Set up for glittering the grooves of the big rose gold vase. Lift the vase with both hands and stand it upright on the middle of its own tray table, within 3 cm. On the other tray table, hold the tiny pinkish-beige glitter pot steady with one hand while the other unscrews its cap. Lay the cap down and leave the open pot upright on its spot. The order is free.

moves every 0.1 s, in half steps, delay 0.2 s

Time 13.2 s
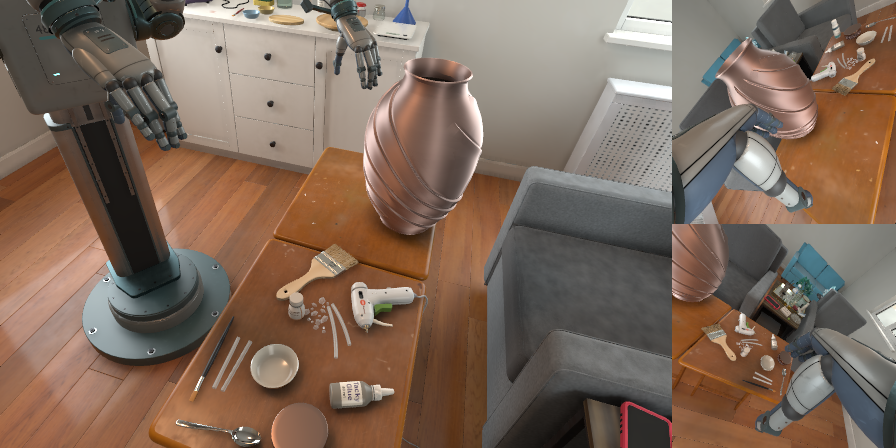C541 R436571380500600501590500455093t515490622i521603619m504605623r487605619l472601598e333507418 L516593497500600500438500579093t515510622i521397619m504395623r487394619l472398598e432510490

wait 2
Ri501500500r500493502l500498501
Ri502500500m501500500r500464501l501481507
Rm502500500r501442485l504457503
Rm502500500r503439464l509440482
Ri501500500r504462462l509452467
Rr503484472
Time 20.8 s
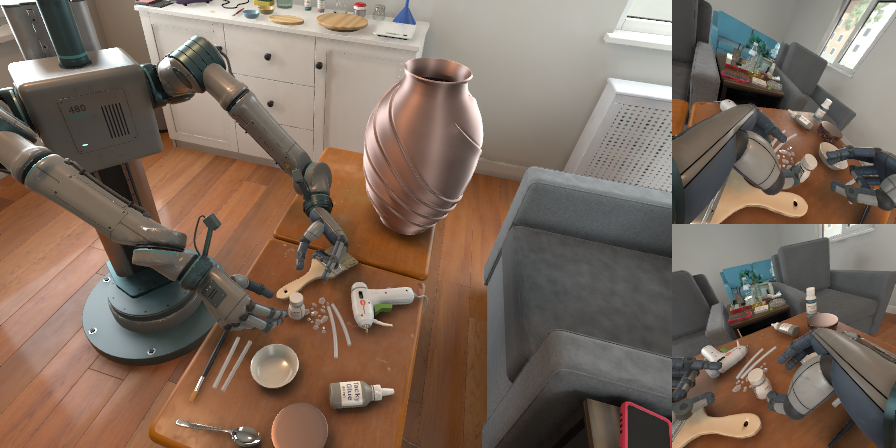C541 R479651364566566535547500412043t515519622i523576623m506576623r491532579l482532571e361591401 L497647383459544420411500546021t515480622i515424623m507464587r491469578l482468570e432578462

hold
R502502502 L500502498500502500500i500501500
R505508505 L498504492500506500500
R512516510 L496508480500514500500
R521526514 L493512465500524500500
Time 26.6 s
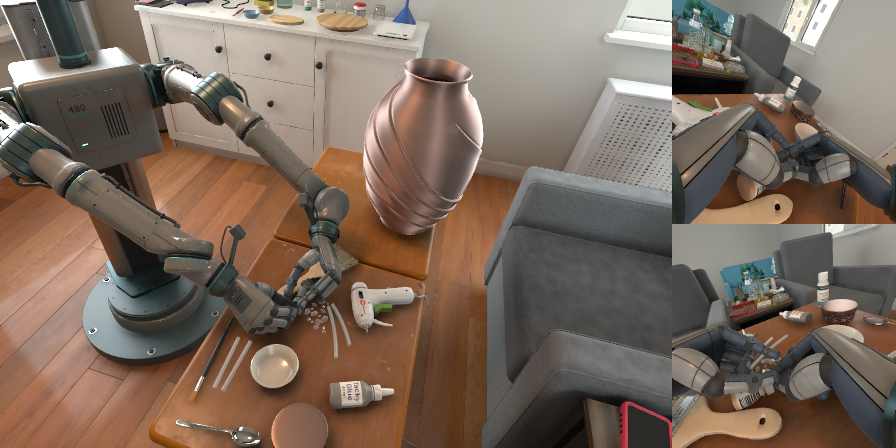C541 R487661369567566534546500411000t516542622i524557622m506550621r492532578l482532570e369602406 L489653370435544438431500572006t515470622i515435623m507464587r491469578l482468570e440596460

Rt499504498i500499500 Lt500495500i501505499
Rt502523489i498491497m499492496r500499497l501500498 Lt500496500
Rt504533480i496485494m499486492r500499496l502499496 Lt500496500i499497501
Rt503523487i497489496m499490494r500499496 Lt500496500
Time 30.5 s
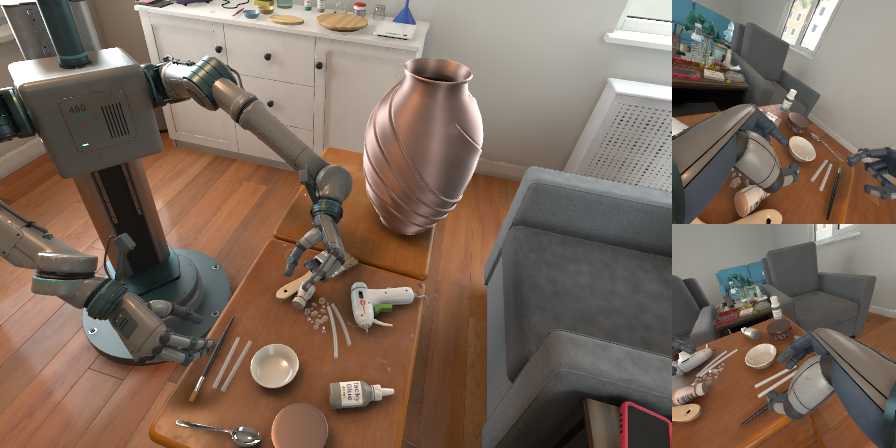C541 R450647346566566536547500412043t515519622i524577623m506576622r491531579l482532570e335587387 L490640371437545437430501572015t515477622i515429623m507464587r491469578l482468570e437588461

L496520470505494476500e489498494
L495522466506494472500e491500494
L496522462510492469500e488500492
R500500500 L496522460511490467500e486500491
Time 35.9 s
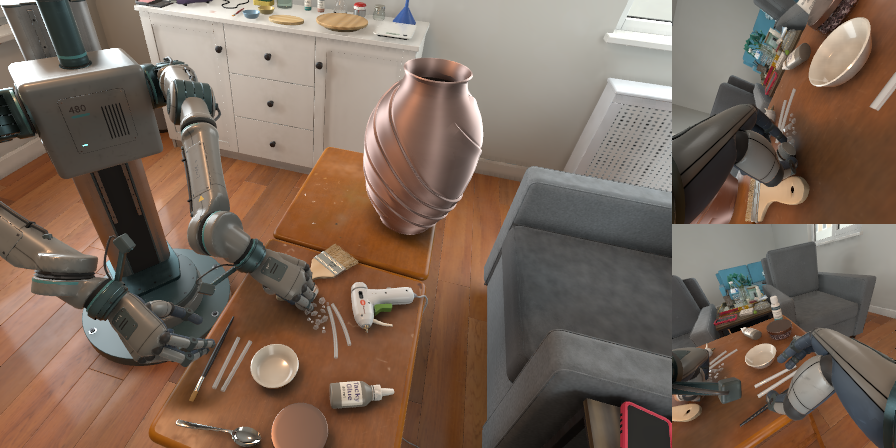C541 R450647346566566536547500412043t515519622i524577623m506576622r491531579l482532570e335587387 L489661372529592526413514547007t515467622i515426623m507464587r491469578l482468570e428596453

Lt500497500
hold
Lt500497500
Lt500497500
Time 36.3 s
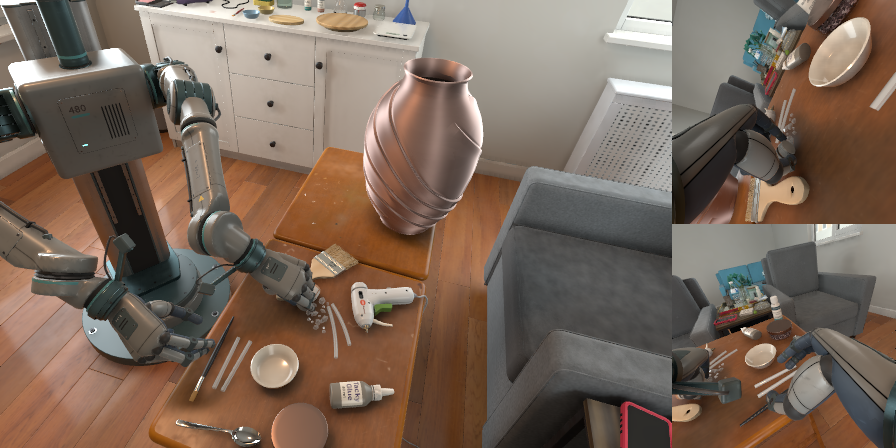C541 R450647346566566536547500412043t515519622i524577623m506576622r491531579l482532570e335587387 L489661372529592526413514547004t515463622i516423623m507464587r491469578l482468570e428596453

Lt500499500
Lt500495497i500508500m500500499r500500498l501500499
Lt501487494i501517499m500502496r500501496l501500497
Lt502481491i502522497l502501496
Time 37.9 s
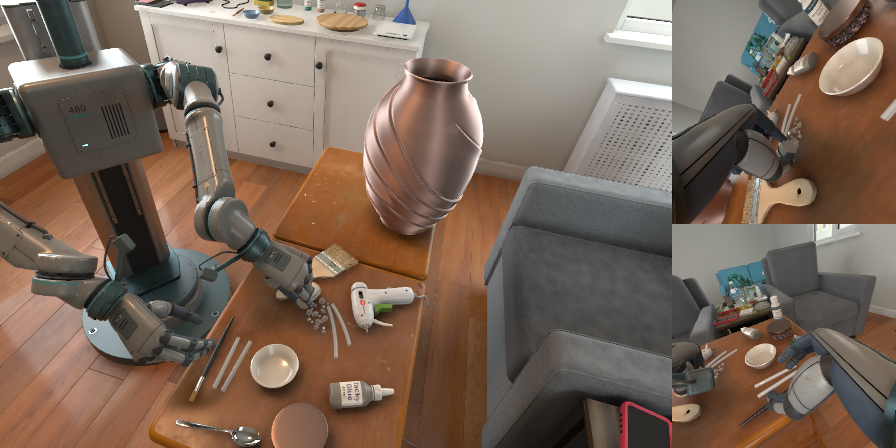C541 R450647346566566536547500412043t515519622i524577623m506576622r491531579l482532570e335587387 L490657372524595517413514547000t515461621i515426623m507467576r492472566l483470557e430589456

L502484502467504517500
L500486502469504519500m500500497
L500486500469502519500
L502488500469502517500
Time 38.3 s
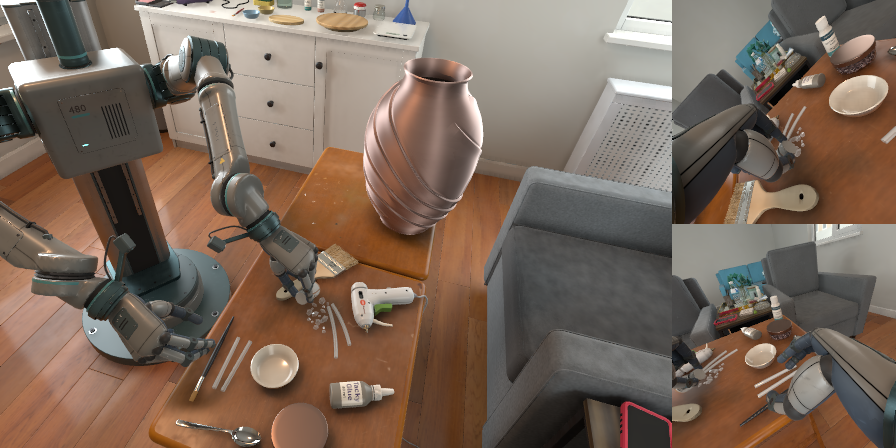C541 R450647346566566536547500412043t515519622i524577623m506576622r491531579l482532570e335587387 L489652372511599491412514546000t515461621i515426623m507468572r492471564l483469556e435578464

L502492502467504517500
L502492500467504517500
L502492500467504517500
L502494500469504517500
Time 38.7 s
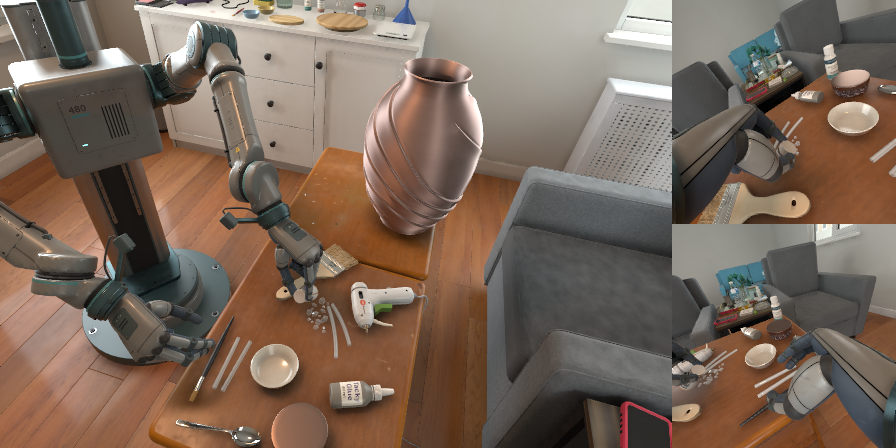C541 R450647346566566536547500412043t515519622i524577623m506576622r491531579l482532570e335587387 L489650371500595470412514545000t515460621i515426623m507468570r492471564l483469556e438573471

L502496500469504519500
L500496500469502519500e452492465
L500494500469502517500
L500490498467504517500
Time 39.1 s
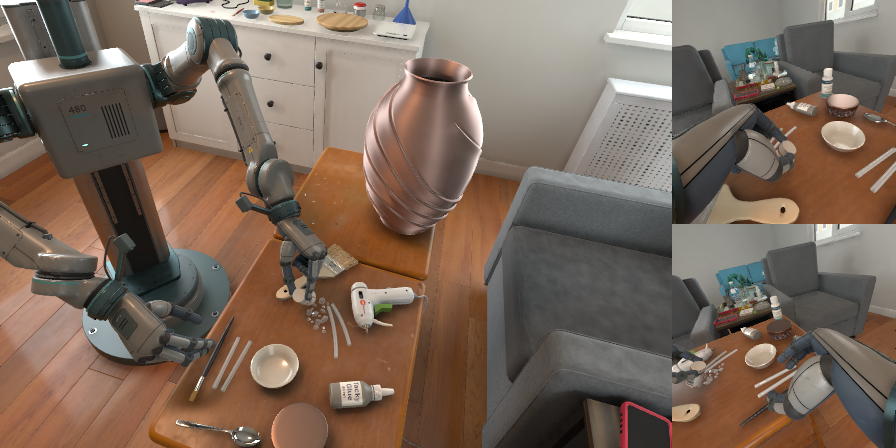C541 R450647346566566536547500412043t515519622i524577623m506576622r491531579l482532570e335587387 L489648370485583446411512544000t515460621i515426623m507468570r492471564l483469556e438570473

L504496499467504517500
L507504503467504517500
L502506502467502517500e522522497
L500508502467502517500
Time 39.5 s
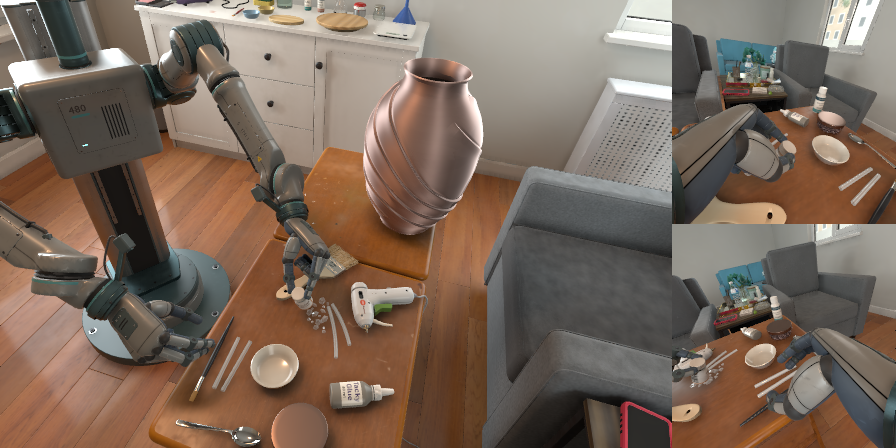C541 R450647346566566536547500412043t515519622i524577623m506576622r491531579l482532570e335587387 L489646370475567431411511544000t515460621i515426623m507468570r492471564l483469556e432571467

L500508502469504517500
L502510502469504517500
L502508502472502514500
L500504500478502511500t503482492
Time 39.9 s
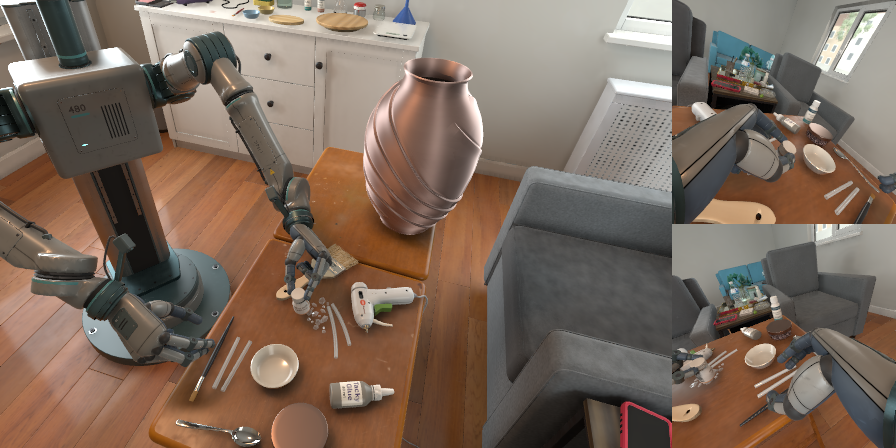C541 R450647346566566536547500412043t515519622i524577623m506576622r491531579l482532570e335587387 L489647370465542416410510543000t515460621i515426623m507468570r492471564l483469556e438576468

L500502500485502507500
L500502502493502506500
L500502500
L500500498500500500500
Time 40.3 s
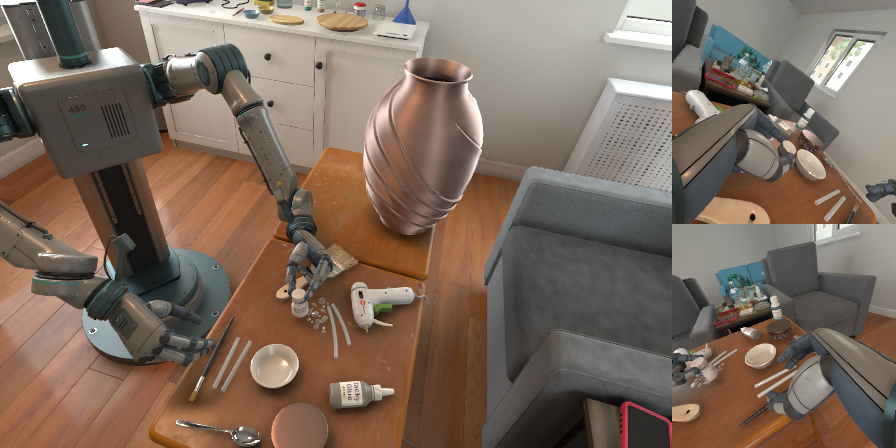C541 R450647346566566536547500412043t515519622i524577623m506576622r491531579l482532570e335587387 L489647370461527412410510543000t515461621i515427623m507468570r492471564l483469556e443582468

hold
hold
R512500508 L498502500500504502500
R526498517 L496506503503508504500
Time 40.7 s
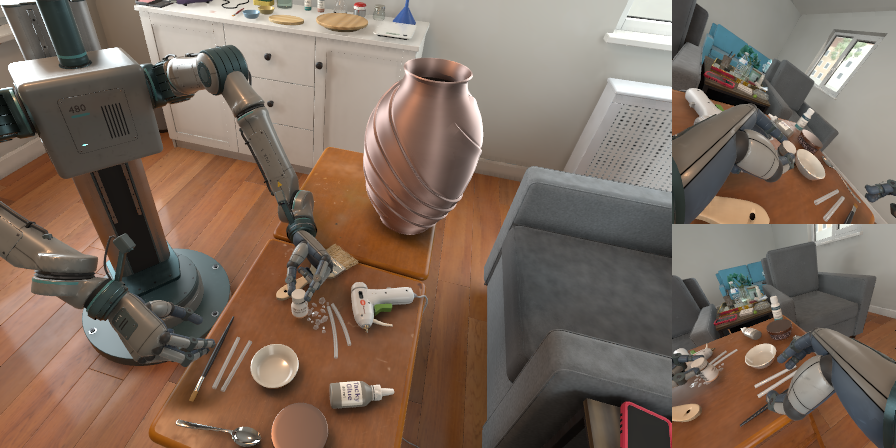C541 R450647346566566536547500412043t515519622i524577623m506576622r491531579l482532570e335587387 L489648369461526412410509543000t515461621i515427623m507468570r492471564l483469556e443583468

R550496534 L495512503505516505500
R571494548 L493516504508522509500
R581496556 L495518505508518507500
R581498556 L496516503505510503500
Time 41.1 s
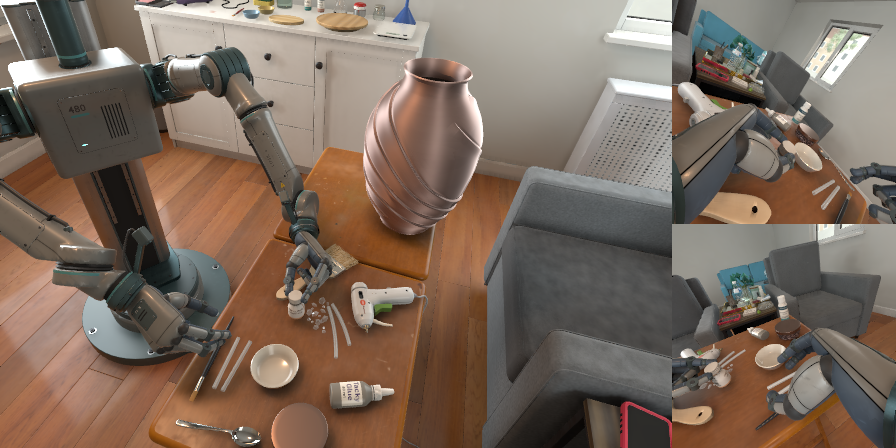C541 R456646349566566536547501412043t515519622i524577623m506576622r491531579l482532570e340586389 L488649370454527415413507549000t515461621i515427623m507468570r492471564l483469556e444584469

R569508547 L498512500
R557520537 L498508500
R542528526 L500504500
R530530516 L500502500
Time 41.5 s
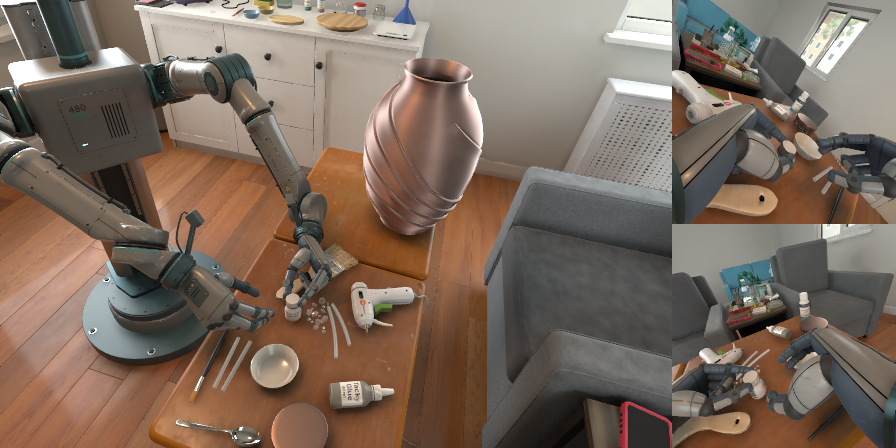C541 R473647361566566536547501412043t515519622i524577623m506576622r491531579l482532570e355586398 L487652371446529421418502557000t515461621i515427623m507468570r492471564l483469556e445587468

R518522508
R509514506
hold
hold
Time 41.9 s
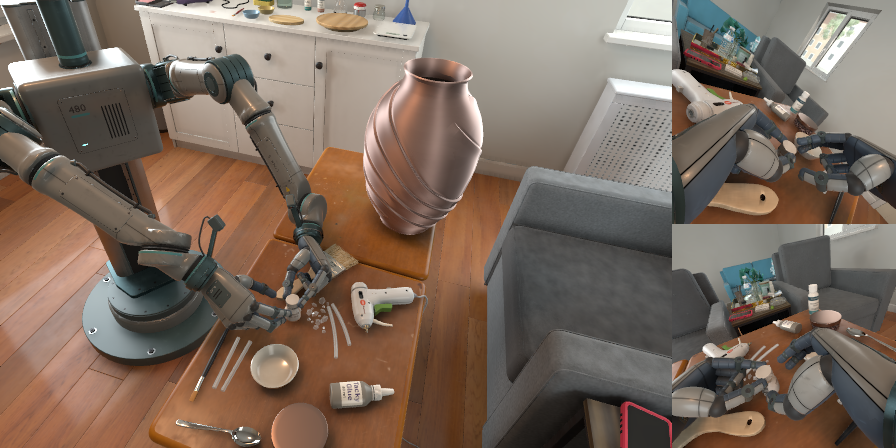C541 R480652365566566536547501412043t515519622i524577623m506576622r491531579l482532570e362592402 L487653371446529421418502557000t515461621i515427623m507468570r492471564l483469556e446588468

R500500498
Lt503483493
hold
R502502502t501508499i499495500m500496500r500499498l500500499
R507506503t500501500i499499500m500500501r500500499l500500501
R511514506t501512498i499494500m500494499r500499497l500500499
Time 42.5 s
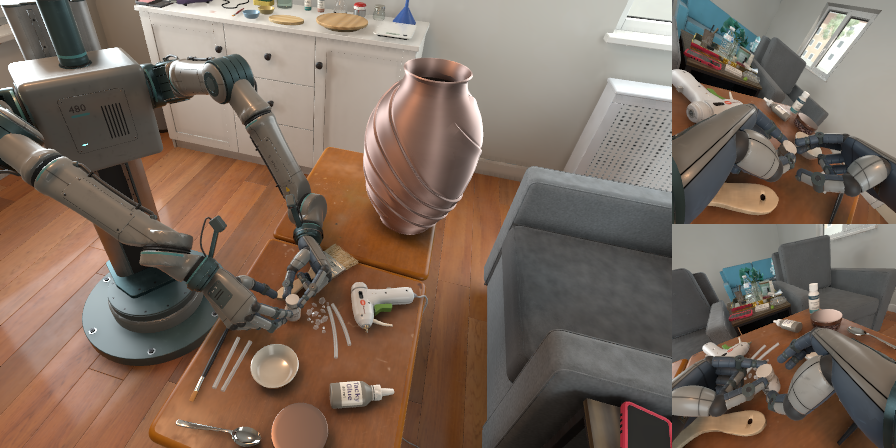C541 R480653365566566535547500412043t515519622i524577623m506576622r491531579l482532570e363592402 L487653371446529421418502557000t516461622i516427623m507468570r492471564l483469556e446588468

R516518507t499497501i500501500m500501500r500501500l500500501
R518520508r500501500
R518520508t499494501r500500501
R516520509
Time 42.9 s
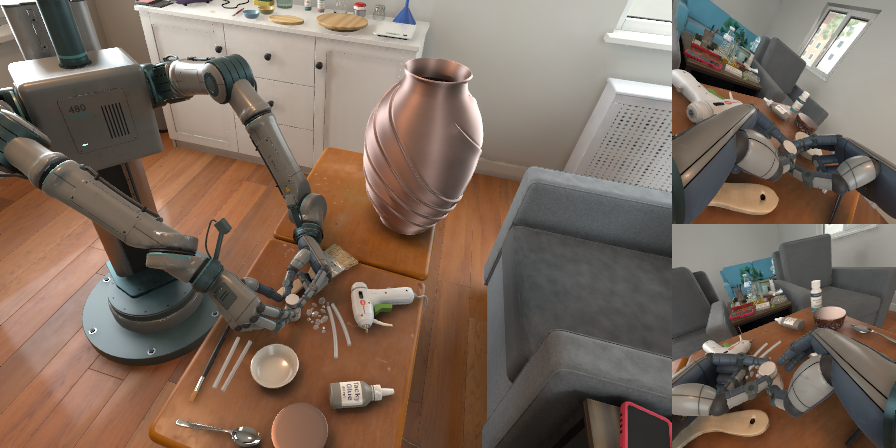C541 R483656366566566536547501412031t516526621i523573623m506572622r491531577l482532569e365595403 L487653371446529421418502557000t516461622i516427623m507468570r492471564l483469556e446588468

R514516507
R509510506r500500499
R507506503
hold
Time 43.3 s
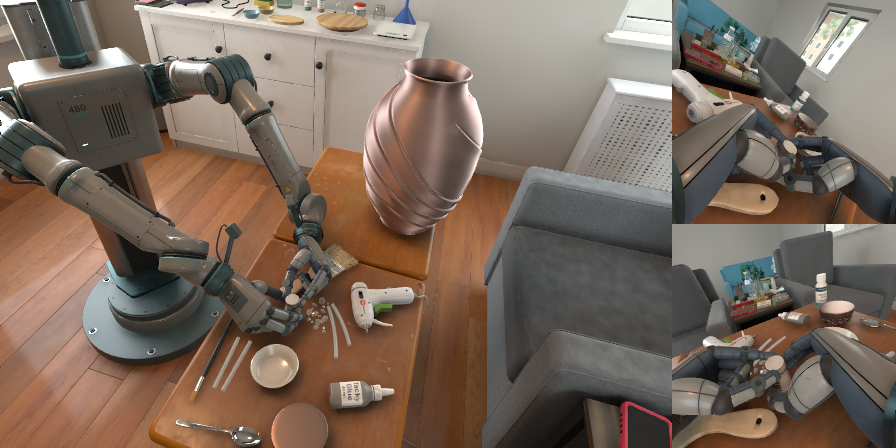C541 R486660368566566536547501412040t515520622i523575623m506575623r491531579l482532570e368600405 L487653371446529421418502557000t516461622i516427623m507468570r492471564l483469556e446588468

hold
R500500500
Rt501504499i500499500m500498500
Rt502520495i499491499m499491498r500499497l501500498
Rt501505499i500498500m500498500r500500499l500501500
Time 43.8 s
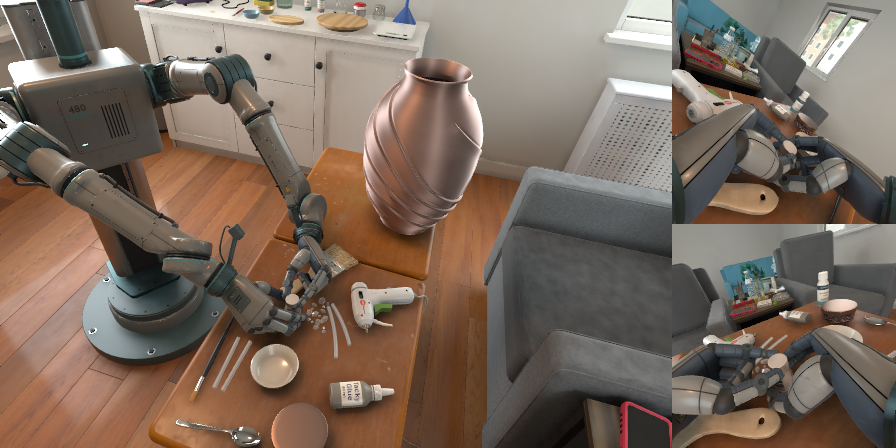C541 R487660368566566535547500412040t515520622i523575623m506575623r491532578l482532570e369602406 L487653371446529421418502557000t516461622i516427623m507468570r492471564l483469556e446588468

Rt502519494i499489498m500490497r500499497l501500499
Rt502522492i499489498m500488496r500499496l501499496
Rt502517494i499492498m500491497l502499496
Rt503528487i499488497m499485494r500499496l502499496
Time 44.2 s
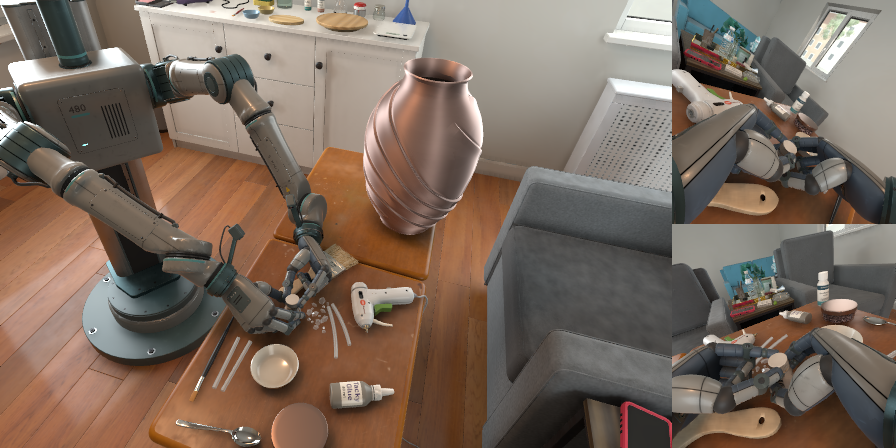C541 R487660368566566535547500412024t516530620i523568622m506570622r492531577l482532569e369601406 L487653371446529421418502557000t516461622i516427623m507468570r492471564l483469556e446588468

Rt505536480i498483495m499480491r500499496l501500496
Rt505537479i498482495m499479491r500499496l501499496
Rt506540477i498479494m499476490r500499496l501499496
Rr500499496l501500497
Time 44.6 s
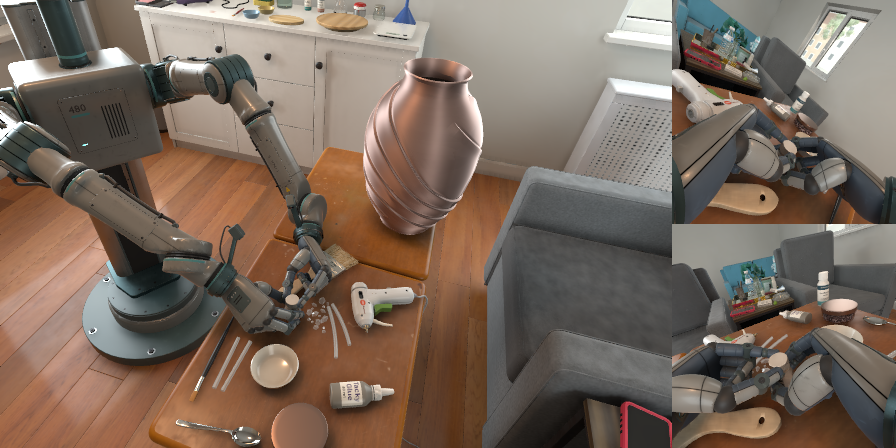C541 R487660369566566535547500412022t516531620i523567622m506569621r492530572l483531563e369601406 L487653371446529421418502557000t516461622i516427623m507468570r492471564l483469556e446588468

R500504498t506540476i498479493r500499496
R500506500t505538478i498481494m499478491r500499496l500501499
R500508500t504535481i498484495m499480492r500500496l500501499 Lt501483493
R500508500500500500500t504533483i498485496m498481493l500500499
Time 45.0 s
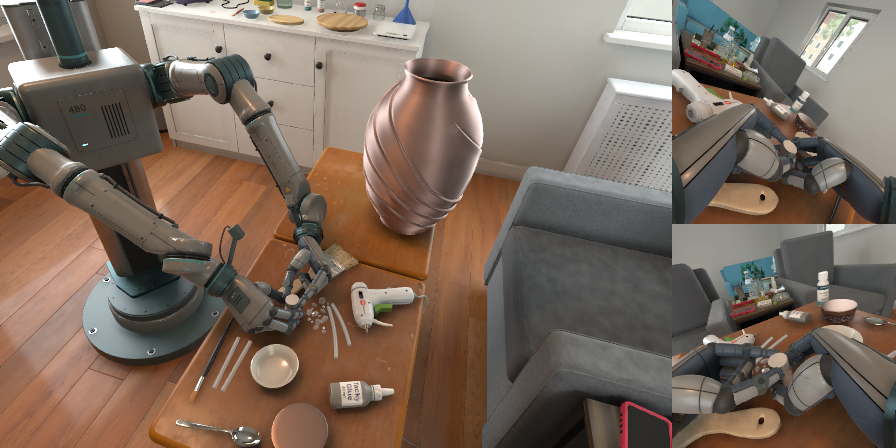C541 R487661368566566535547500412022t516530621i523566622m507569622r492528568l484530559e369602406 L487653371446529421418502557000t516461622i516427623m507468570r492471564l483469556e446588468

R500508500t503531485i498487496m497483493r500500497l500500499 Lt502485494i502519496
Rt502530486m498483494r500500497 Lt502483493i502521496
Rt502528487i499488497m499484494
hold
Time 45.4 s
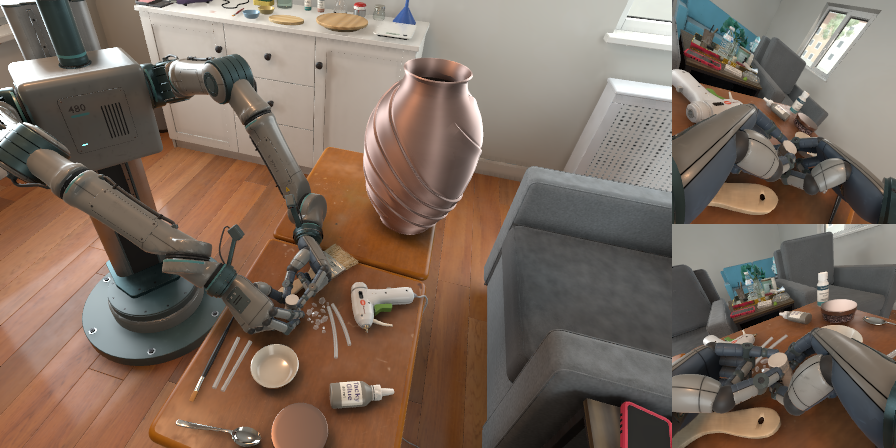C541 R487661368567566535547500412022t517530621i523566622m506569622r492528565l483531557e369602406 L487653371446529421418502557000t515461622i516427623m507468570r492471564l483469556e446588468

Rt501515495i499494499m500492498r500500499 Lt502484493
Rt500500501i499500500m500499500r500500501
R500506500t500499500i499501500m500501500
R498502498i500501500m500501500
R496498499t498502500i500502500r499503513l499502514
Rt499511498i500497500m500495499r499503511l499501513
Rt501523493i499489498m500488497r499502504l500501507
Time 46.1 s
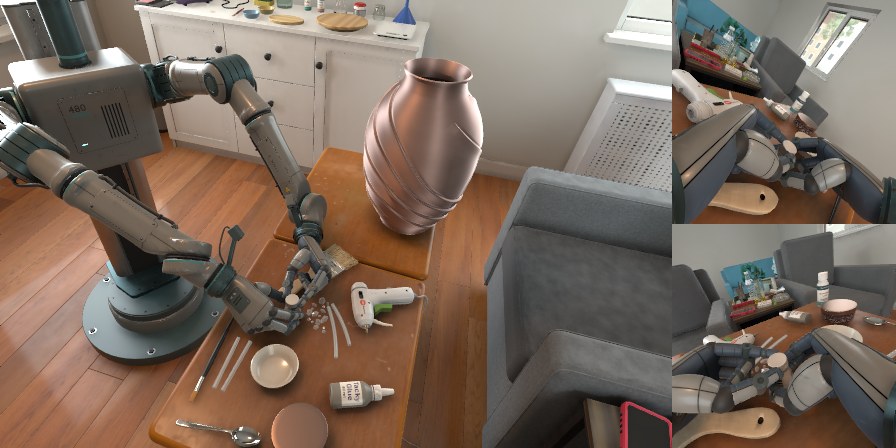C541 R487661368567566535547500412026t517528621i523568623m506570622r492528565l483531556e368602405 L487653371446529421418502557000t515461622i515427623m507468570r492471564l483469556e446588468

Rt503531487i498483496m500483494r500499496l501500497
Rt504531486r500499496
Rt504530487r500499496l501500496
R500502498t503528487i498486496r500499496l501500496
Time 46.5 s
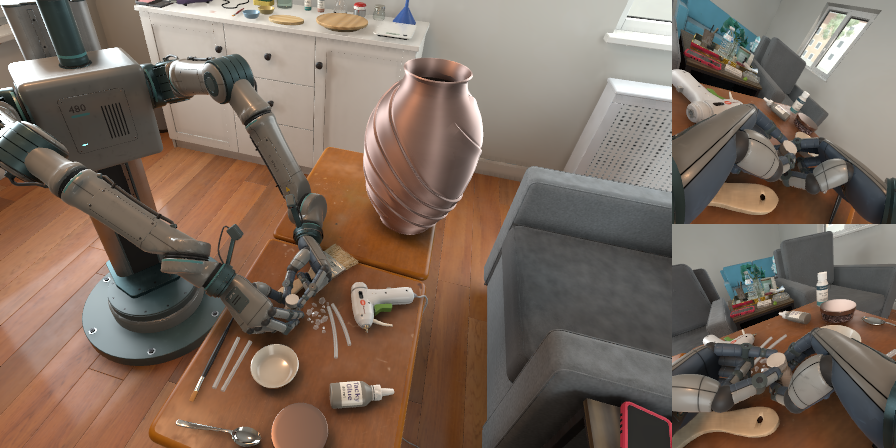C541 R486660368567566535547500412023t516530622i524567623m506569623r491530574l482532566e368601405 L487653371446529421418502557000t516461622i515427623m507468570r492471564l483469556e446588468

R500504498t503527488i498487496m499486494r500499496
R500506498t503525489i498488497m499487495r500499496l501500496
R500508498t503527488i498487497m499486495r500499496
Rt503531485i498485496m499484494r500500496
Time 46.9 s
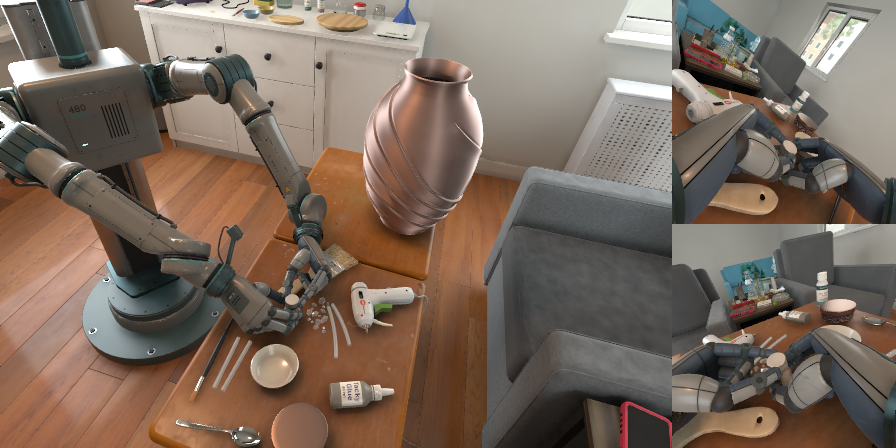C541 R486661368567566535547500412023t516530622i523567622m507569622r492529569l483531560e368601405 L487653371446529421418502557000t516461622i515427623m507468570r492471564l483469556e446588468

R500508500t503535482i498483495m499483493l500500499
Rt503534483r500500497
Rt503533483i498484495r500500497
Rt503532484i498485496m499484494
Rt502530485i498486496m499485494 Lt501492497i501511499r500500499
Rt502530486 Lt499500500i500501500r500500499l500500499
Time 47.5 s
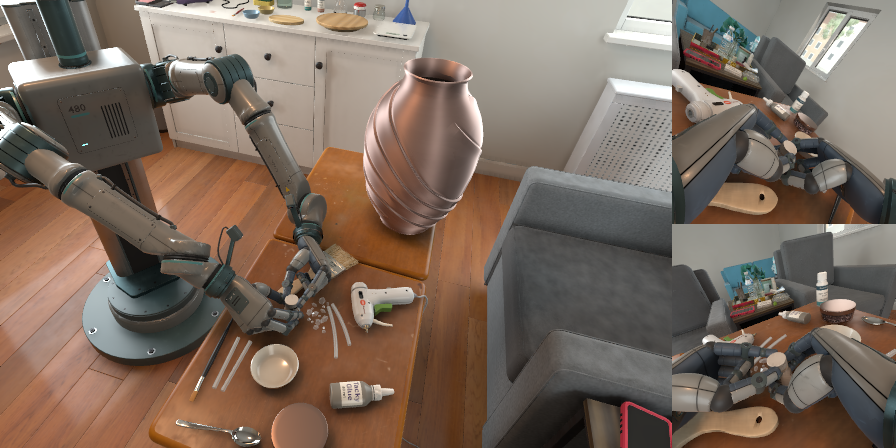C541 R486661368567566535547500412022t517530622i524566622m506568622r492528564l483531557e368602405 L486653371446529421418502557000t515461622i515427623m507468570r492471564l483469556e446588468

Rt502529486 Lt500502500i500498500r499500500l499500500
Rt502530486 Lt500504500i500496500r499500500l500500501
Lt500517500i500491500m500500503r500500503l500500502
Lt500518500m500498509r500499506l500500508
Lt500513500i500499500l500500510
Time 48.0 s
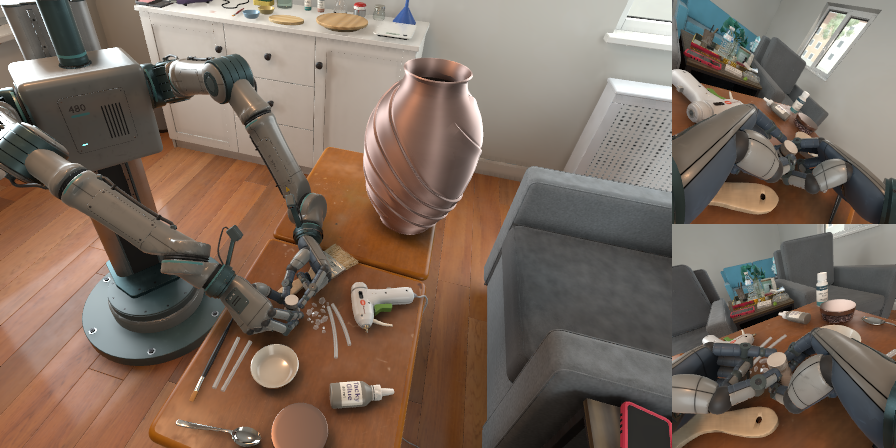C541 R486661368567566535547500412022t517530622i524567622m506568622r492528564l483531557e368602405 L487653371446529421418502557001t515463622i515425623m507468570r492471564l482469556e446588468

Lt500508500i500505500m500497509l500501508
L500502498502502500500t499507500i500507500m500498508r500500505l500499506
L501502496504504499500t499508501r500500505l500498506
R500508500 L502502491509508494500t498508501m499499504l500498504
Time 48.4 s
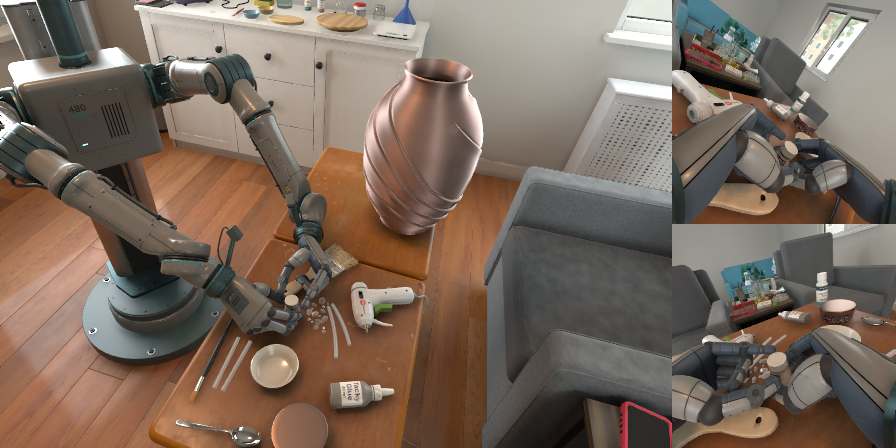C541 R486661368567566535547500412022t517530622i524567622m506568622r492528564l483531557e368602405 L487653371446529421418502557018t516476621i515418623m507466578r492470570l482469564e446588468

Rt502531485i498485496 L503500487514514491500t498508501m499499503r500499503
L505500487516516488500l501500502
L504502489514516491500t498506501
L503502493511512492500t499497500i500505500l501500501
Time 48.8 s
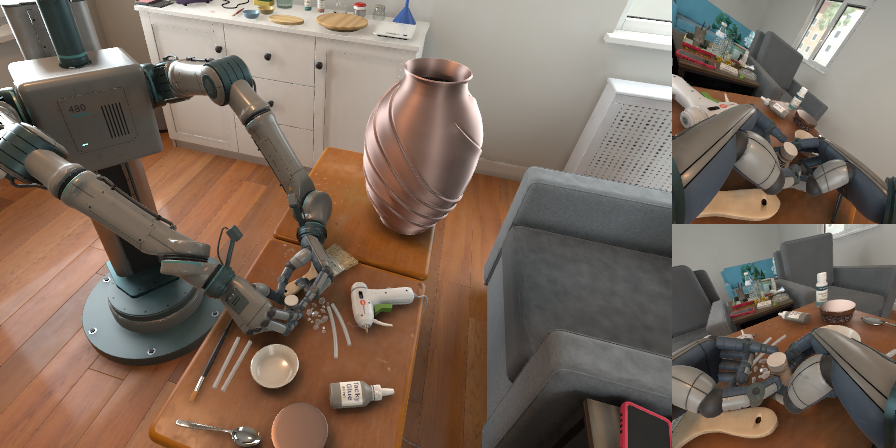C541 R486661368567565535547499412022t517530622i524567622m506568622r492528564l483531557e368602405 L487652370442536426422501562020t516480622i515424623m506464586r492470576l481468569e445589467

L503504495507508494500t501481496i502520497m500501497r500500497l501500498
L504504497504504497500t499493499i500508499m500500499r499500500l500499500
L502500498t499502500i499496500m500500501
Lt499508502i499492501m500499502
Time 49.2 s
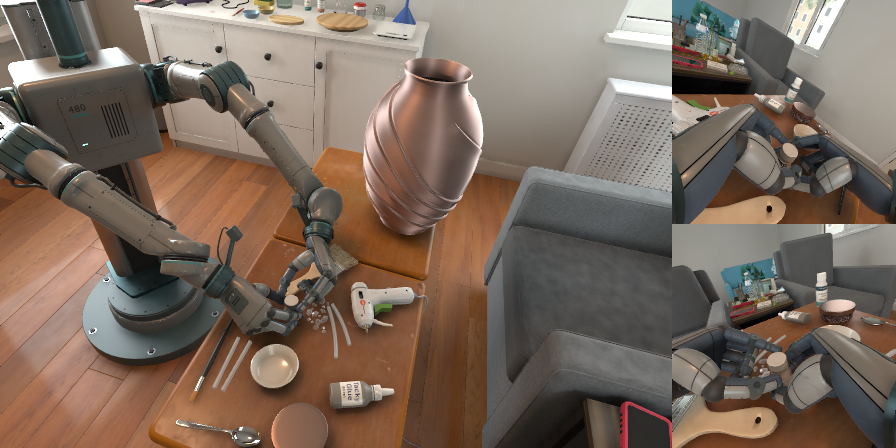C541 R486661368567565535547499412022t517530622i524567622m506568622r492528564l483531557e368602405 L487653368438545435428500569014t516476621i516431623m506464586r492469577l482468570e444591465

L502500500500500500500t499505501l501500501
Li500498500
hold
Li500501500
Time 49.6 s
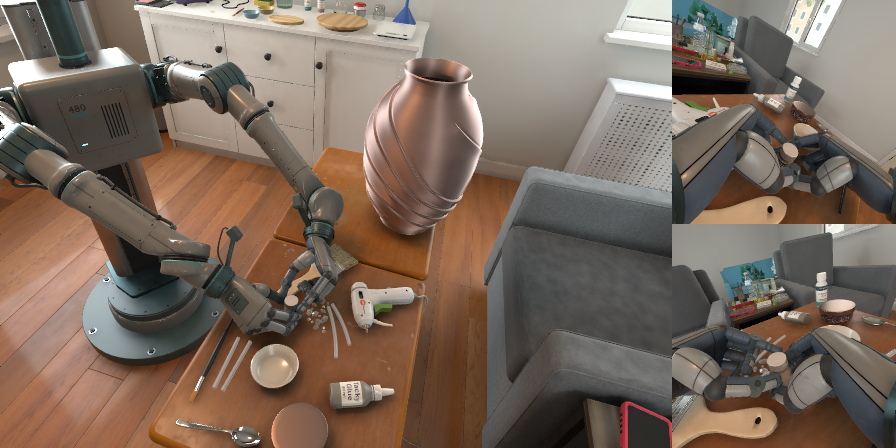C541 R486661368567566535547500412022t517530622i524567622m506568622r492528564l483531557e368602405 L488653368438546436428500570017t515477622i515426623m506464587r491469578l481467570e444592465

hold
L502502498
hold
hold
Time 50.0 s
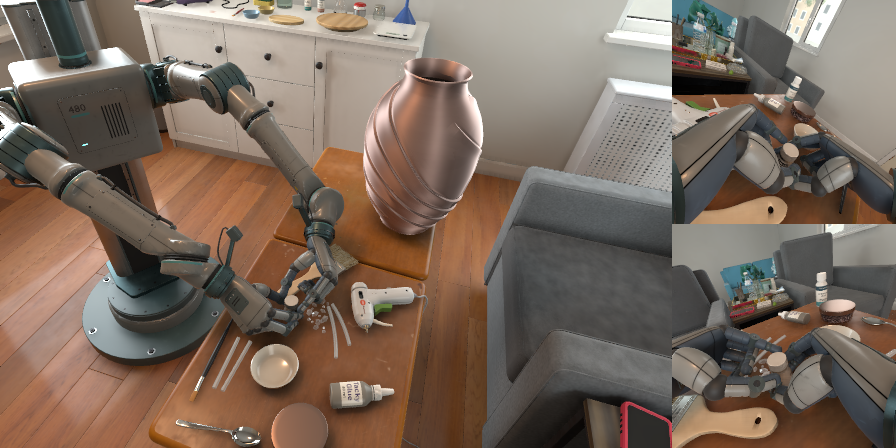C541 R486661368567566535547500411022t517530622i524567622m506568622r492528564l483531557e368602405 L488653368438546436428500570017t515478622i515427623m506463587r491469578l482468571e444592465

hold
L497502496500498500500t500498500i500502500
L497504496500496500500t500495500i500506499
Rm500486495 L497502496
Lt499500500
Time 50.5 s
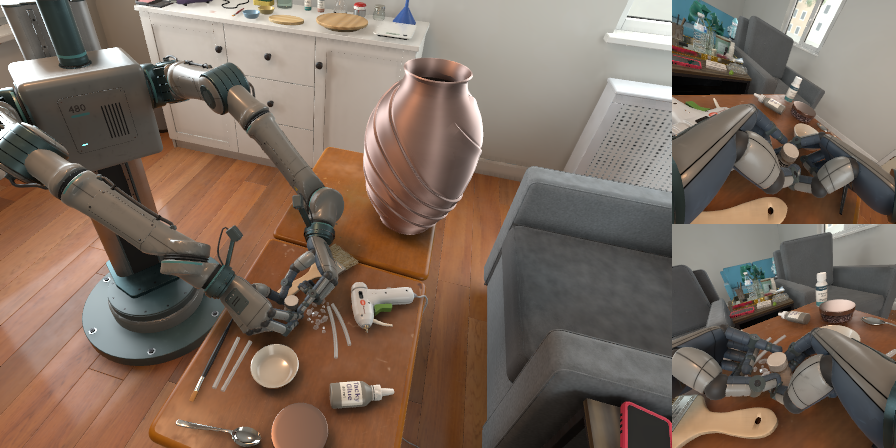C541 R486661368567566535547500411022t517530622i524567622m506568622r492528564l483531557e368602405 L488653368438545436428500569017t515478622i515427623m506463587r491469578l482468571e444592465

Lt501491497i502512498m500501498r500500498l501500499
Rt501530486 Lt503475490i505528492m500502496r500501496l501501496
Lt506461479i508543480m500502496l502501496
Lt505462479i504544477m501502496r500501496l502501496
